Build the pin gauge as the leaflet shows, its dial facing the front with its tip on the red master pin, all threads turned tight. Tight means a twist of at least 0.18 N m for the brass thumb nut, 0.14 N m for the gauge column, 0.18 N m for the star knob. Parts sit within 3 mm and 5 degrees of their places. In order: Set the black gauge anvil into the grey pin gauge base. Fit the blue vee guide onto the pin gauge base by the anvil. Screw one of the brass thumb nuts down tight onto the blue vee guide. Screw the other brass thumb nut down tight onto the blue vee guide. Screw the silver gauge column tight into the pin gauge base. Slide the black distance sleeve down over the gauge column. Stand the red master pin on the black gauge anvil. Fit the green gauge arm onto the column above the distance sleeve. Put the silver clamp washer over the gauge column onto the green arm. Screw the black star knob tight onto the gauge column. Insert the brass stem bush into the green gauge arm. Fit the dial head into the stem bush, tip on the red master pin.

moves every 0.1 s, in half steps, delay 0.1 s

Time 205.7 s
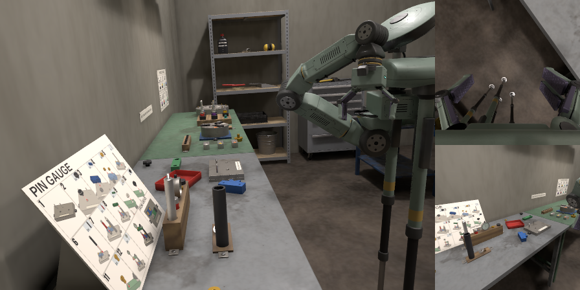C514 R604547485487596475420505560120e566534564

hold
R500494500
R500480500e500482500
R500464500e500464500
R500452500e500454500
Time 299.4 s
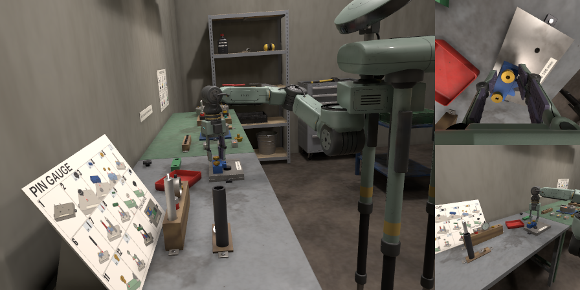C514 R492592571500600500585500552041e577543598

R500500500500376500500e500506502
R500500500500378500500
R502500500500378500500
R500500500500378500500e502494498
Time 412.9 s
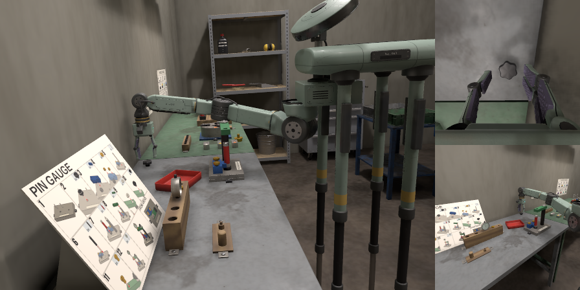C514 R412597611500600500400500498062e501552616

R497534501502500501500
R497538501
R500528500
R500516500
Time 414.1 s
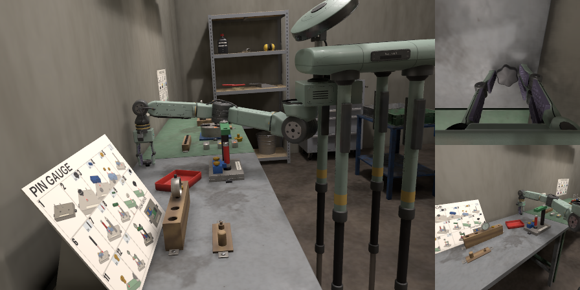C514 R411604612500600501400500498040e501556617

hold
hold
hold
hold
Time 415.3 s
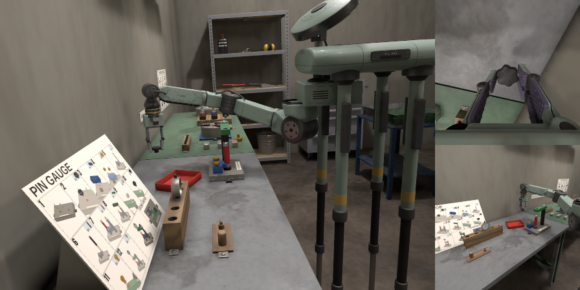C514 R428585603498600501408499461039e512545629

R611436444499412497500e554464533
R612436455499414497500e560454528
R616436467499414496500e558464528
R623434473499410496500e558474528
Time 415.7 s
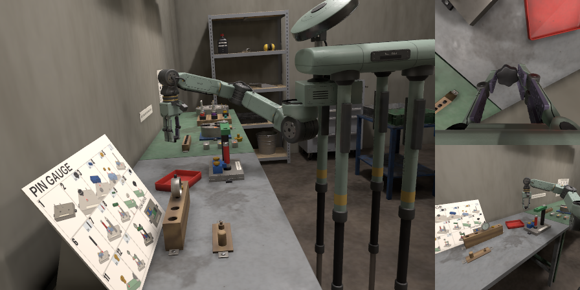C514 R450572591498600501448500415039e525537636

R625434486499410497500e571470528
R621436496499414497500e569480527
R623438505501416496500e558498528
R621440508501420496500e559500526
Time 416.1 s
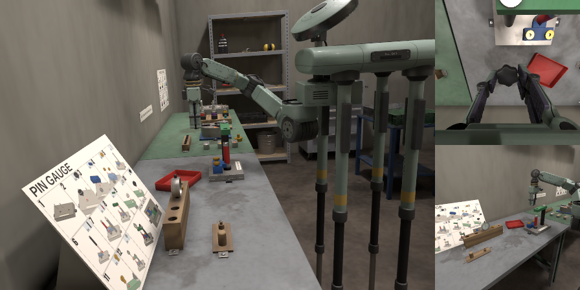C514 R476558587499600500509500400039e539531642

R606450503499442496500e561486518
R588464495499466496500e558478511
R559490494501484498500e540490507
R529514495e518506508
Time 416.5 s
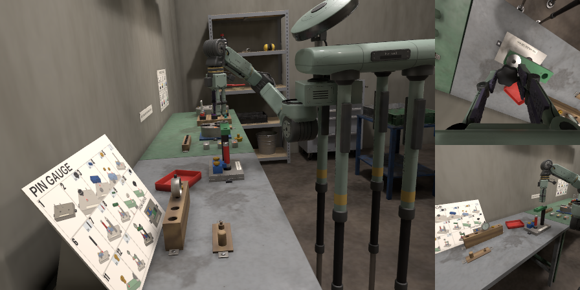C514 R499547588499600500550501413039e552529647

R509518497499498497500e506510506
R503510499
R500504500
hold
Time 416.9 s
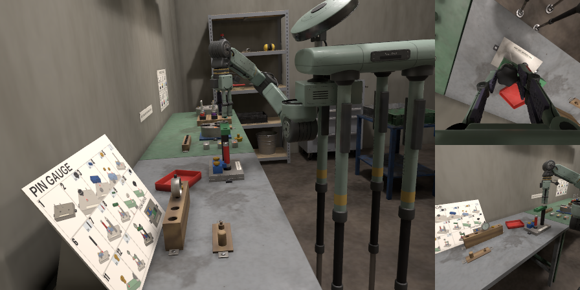C514 R502550587500600500552500415039e554530648

hold
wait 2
R498506499
R494514498
R496516499
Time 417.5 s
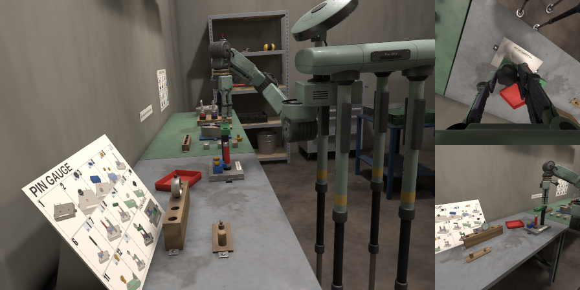C514 R502551587500600500552500415039e554531648

R498512499
R500506500
hold
hold
R500504500500548500500
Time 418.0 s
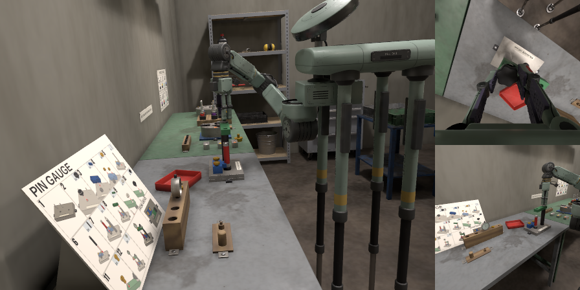C514 R502553587500600500552500415039e554532648

R500504500500598500500e540462492
R500504500499618502500e532472494
R498504499500620500500e511492499
R498504499498618499500e502500501
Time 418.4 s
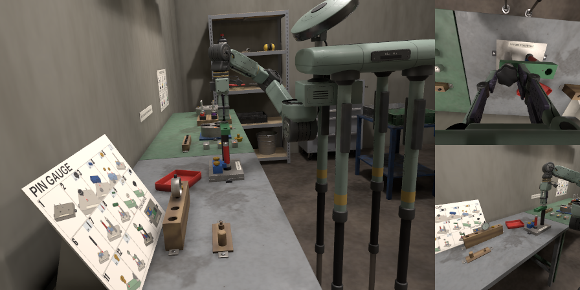C514 R502553587500600500499500400039e559526647

R501504498499620502500e501504503
R499504497500620500500e499502502
R499504497498618499500e497504501
R499504497497622501500e499504502
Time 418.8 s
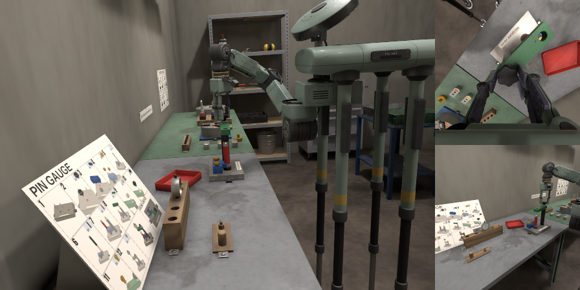C514 R502553587500600501424501435039e559526647

R499504497497622501500e499506502
R497504497497622501500e499504502
R497504497499618502500e502500501
R497504497499618502500e499504502
